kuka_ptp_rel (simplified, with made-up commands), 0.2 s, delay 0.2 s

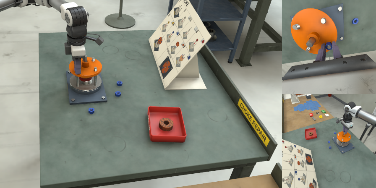R joints -38 91 82 119 86 96 109, 634 -154 119, 0 0 -100, -17 -99 0, 21. Torso joints 661. Base. Camera 323 -1219 896, 39 68 -62, 90 -43 10

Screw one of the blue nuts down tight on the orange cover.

GRIP(33.3)
